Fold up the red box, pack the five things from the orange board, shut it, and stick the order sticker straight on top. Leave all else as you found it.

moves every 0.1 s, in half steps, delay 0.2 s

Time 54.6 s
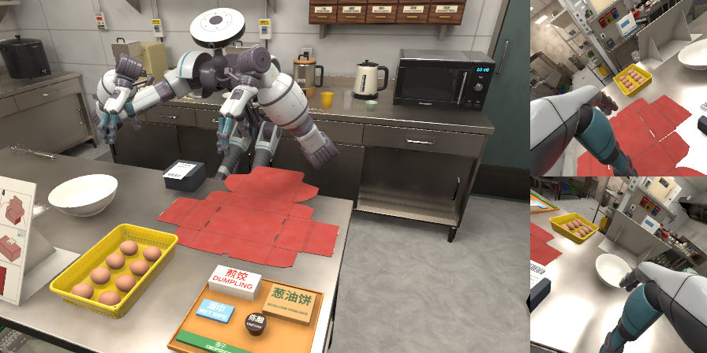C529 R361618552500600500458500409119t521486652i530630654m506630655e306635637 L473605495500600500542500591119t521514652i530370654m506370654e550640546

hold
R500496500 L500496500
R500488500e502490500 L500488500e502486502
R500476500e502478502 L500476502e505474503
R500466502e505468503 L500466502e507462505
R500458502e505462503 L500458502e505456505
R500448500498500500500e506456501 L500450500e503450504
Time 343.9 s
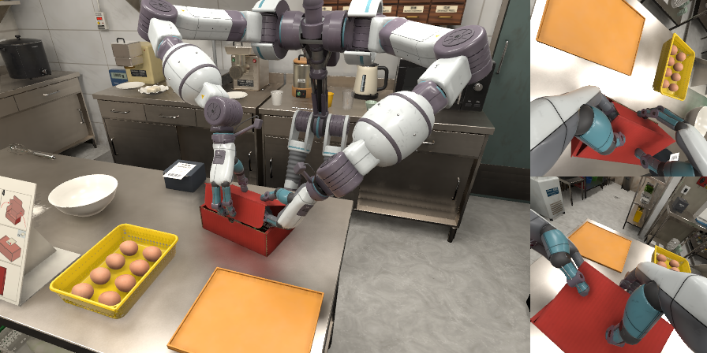C529 R477634455524595517462526411076t521512653i530610655m506607654e411523552 L496632446436523573519413545003t521455652i530432653m506432653e624541470

Lt505476491i500511496
Lt502488496i500505498m500506497
Lt499500500i500499500m500501500
Rt500501500i499496501m500498500 Lt500501500m500499500
Li500499500
Rt500499500i500497500 L498504496505500502500t500501500i500499500m500499500
Rt500501500 Li500498500m500498500
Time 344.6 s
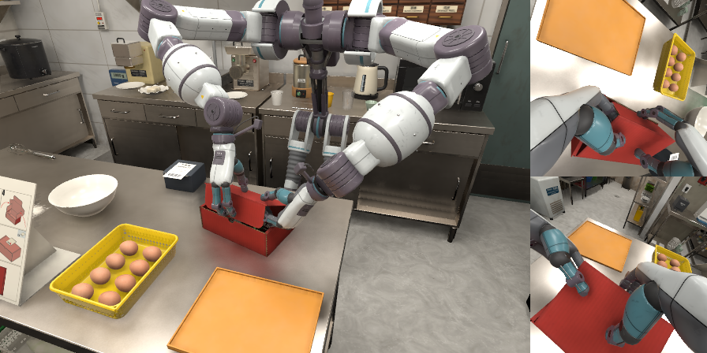C529 R477634455524595518462526411076t521512653i530610654m506607654e411523551 L496632446436523573519412544005t520456653i529430654m506431654e624541470

Ri500496500m500497500 Lm500498499
Rm500498500 L496504495m499497499
Li501498500
Rt499500500i500497500 Lt500499500i501499500m499498499
Ri500498500m500499500 L507506491503506503500t500501500i501497500m499496499
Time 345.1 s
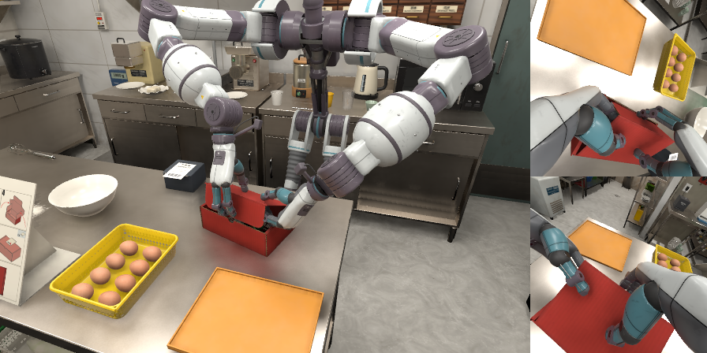C529 R477635456524595518462527411076t521512653i530610654m506607654e411523551 L496632446435523573519412544007t520457653i529429654m506430654e624541470

Rt499499500 L521504482503514503500e508536503
Rt499500500 L532504473502520504500i501497500m499496499e511548506
Rt498502500i500496501 L541506469501520502500e511550506
Rt498504500i500495501m500498501 L543502468501518502500t500504500i501496500m500494499e509544507
R500500500t499507500m500498500 L545498472501514502500t501506500i500494500m500494501e515538509
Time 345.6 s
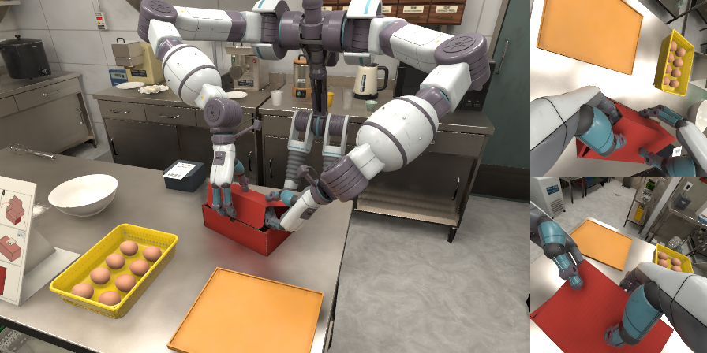C529 R478635456525595519462527411079t522509653i530610654m506606654e411523551 L501632443442522578524413542012t520458653i530425654m506426653e625546470

L545480472i500493500e521518508
L543456473i499497501e527492506
Rt500507500 L535428474m500499501e528468505
Ri500496500m500499500 L523414483e526456504
L513428490t500501501
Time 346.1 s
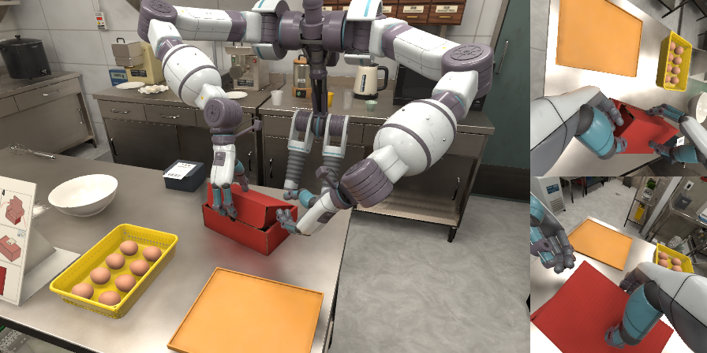C529 R478635456525595519463528412077t521509653i530608655m506605654e411523551 L512626436448522583528413540024t521464653i530418654m505420654e630551472

L506466498500502500500
L500496500
Rt499505500i500497500
Rt499504500i500498500 L499502498
Rt500503500i500499500m500501500
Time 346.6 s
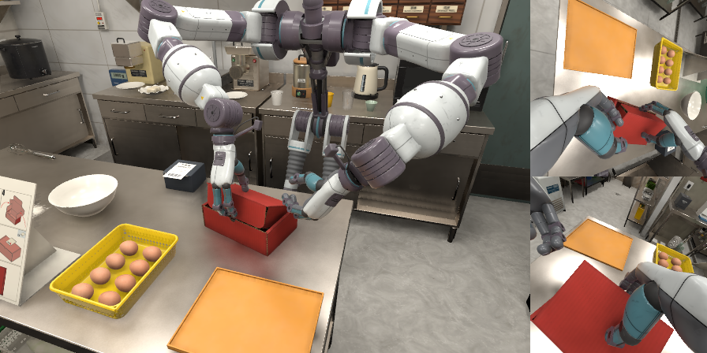C529 R478635456525595519463528412075t521510653i530608655m506604654e411523551 L515614434448522583528413540025t521465654i530419655m505419654e634545473

Rt500503500
Rt500502500i500499500 L500504500
Rt500503500
hold
Rt499504500i500497500m500499500
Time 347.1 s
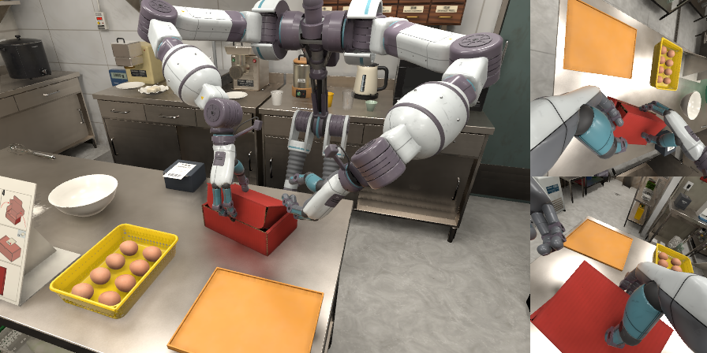C529 R478635456525595519462528412077t521509653i530608655m506605654e411523551 L515615434448522583528413540025t521465654i530419655m505419654e634545473

Rt499505500
R500502500498500501500
R501502502486504508500
R502502504474506516500t500506500e496492506
R503500503467506519500
R501500502465504520500t501506500i500498500
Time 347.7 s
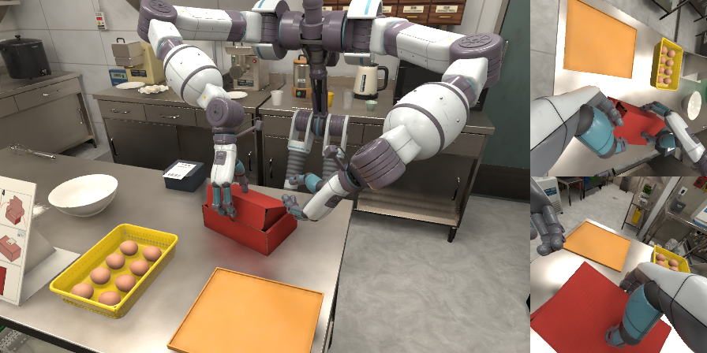C529 R477635456522597513460521411075t520510653i530607655m506605654e411523551 L515615434448522583528413540025t521465654i530419655m505419654e634545473

R499502503464506518500t501507500i500497500m500498500e490528507
R500506504466506517500t501508500i500496500m500497500 L499502498
R502518506473500514500t501509500i500496500m500496500
R505530507486496508500t501509500i500495500m500496500
R504528505504494498500t501509500i500494500m500495500
